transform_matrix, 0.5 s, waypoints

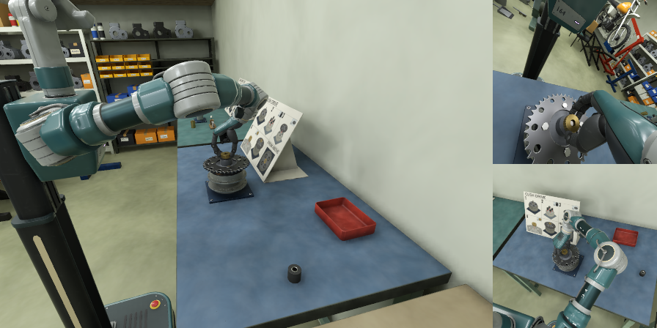R 495 -2 148, 1 1 -100, -82 57 -1, 29, tips 15 25 124, 24 69 125, 6 68 124, -10 40 60, -21 40 54. Base. Camera 309 -816 480, 28 87 -41, 95 -32 -3
matrix: -0.566 -0.824 0.015 0.495 -0.824 0.566 0.010 -0.002 -0.017 -0.006 -1.000 0.148; gripper: 0.029; thumb: 0.015 0.025 0.124; index: 0.024 0.069 0.125; middle: 0.006 0.068 0.124; ring: -0.010 0.040 0.060; little: -0.021 0.040 0.054
base: 0.000 0.000 0.000

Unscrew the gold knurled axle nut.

matrix: 0.506 -0.862 0.005 0.494 -0.862 -0.506 0.006 -0.002 -0.003 -0.007 -1.000 0.147; gripper: 0.014; thumb: 0.017 0.040 0.120; index: 0.023 0.061 0.123; middle: 0.006 0.062 0.123; ring: -0.010 0.042 0.057; little: -0.021 0.041 0.052
base: 0.000 0.000 -0.001
